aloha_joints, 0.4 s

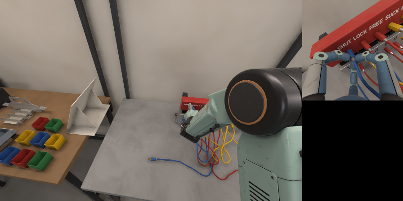R joints -14 30 124 -143 50 -51, 599 40 1028, 89 -24 -40, -46 -49 -74, 10, tips 0 -15 131, 9 10 134, -7 8 133. Torso joints 305. Base. Camera 52 222 1565, 75 11 -66, 14 -99 0
[-0.248, 0.517, 2.164, -2.501, 0.869, -0.892, 0.07, 0.000, -0.015, 0.131, 0.009, 0.010, 0.134, -0.007, 0.008, 0.133, 0.305, 0.000, 0.000, 0.000]

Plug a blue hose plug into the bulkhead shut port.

[-0.235, 0.531, 2.147, -2.520, 0.868, -0.884, 0.06, 0.000, 0.002, 0.118, -0.015, -0.009, 0.107, 0.016, -0.009, 0.107, 0.305, 0.000, 0.000, 0.000]
